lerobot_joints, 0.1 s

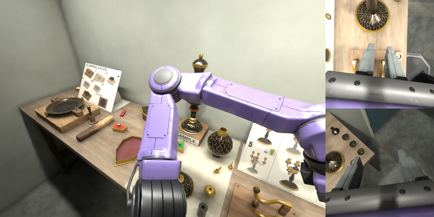R joints 122 67 92 112 60 93 8, 544 -257 326, 70 14 -71, 20 -98 0, 70. L joints 170 58 31 125 108 63 -20, 457 189 223, 38 -37 -85, -74 -67 -4, 23. Torso joints 634. Base. Head 83 31. Camera 61 90 572, 10 85 -52, 99 -12 0
{"right_j1.pos": 122.2, "right_j2.pos": 66.8, "right_j3.pos": 92.4, "right_j4.pos": 111.8, "right_j5.pos": 59.9, "right_j6.pos": 93.0, "right_j7.pos": 8.5, "right_grip.pos": 75, "left_j1.pos": 169.9, "left_j2.pos": 58.4, "left_j3.pos": 30.6, "left_j4.pos": 125.1, "left_j5.pos": 107.5, "left_j6.pos": 63.2, "left_j7.pos": -20.1, "left_grip.pos": 25, "t1.pos": 633.5, "forward.pos": 0.0, "left.pos": 0.0, "turn_left.pos": 0.0, "pan.pos": 83.0, "tilt.pos": 31.5}

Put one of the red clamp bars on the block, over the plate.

{"right_j1.pos": 122.2, "right_j2.pos": 66.8, "right_j3.pos": 92.3, "right_j4.pos": 111.8, "right_j5.pos": 59.8, "right_j6.pos": 93.1, "right_j7.pos": 8.4, "right_grip.pos": 75, "left_j1.pos": 171.9, "left_j2.pos": 70.2, "left_j3.pos": 28.4, "left_j4.pos": 120.2, "left_j5.pos": 98.5, "left_j6.pos": 82.3, "left_j7.pos": -44.9, "left_grip.pos": 28, "t1.pos": 633.4, "forward.pos": 0.0, "left.pos": 0.0, "turn_left.pos": 0.0, "pan.pos": 83.0, "tilt.pos": 31.5}
